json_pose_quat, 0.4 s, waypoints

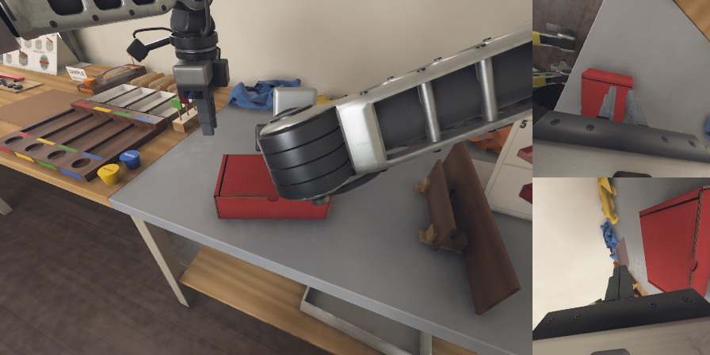R 468 -19 183, 91 1 -42, -42 -1 -91, 0. L 526 125 158, 0 0 -100, 100 2 0, 19. Base. Head 2 41. Camera 125 3 379, 75 3 -66, 4 -100 0
{"right": {"position": [0.468, -0.019, 0.183], "rotation": [0.382, -0.601, 0.590, -0.380], "gripper": 0.000}, "left": {"position": [0.526, 0.125, 0.158], "rotation": [0.000, -0.701, -0.713, 0.000], "gripper": 0.019}, "base": [0.000, 0.000, 0.000], "head": [0.036, 0.715]}

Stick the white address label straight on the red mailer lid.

{"right": {"position": [0.463, -0.016, 0.136], "rotation": [0.385, -0.606, 0.586, -0.377]}, "left": {"position": [0.529, 0.113, 0.149], "rotation": [0.000, -0.698, -0.716, 0.000]}}
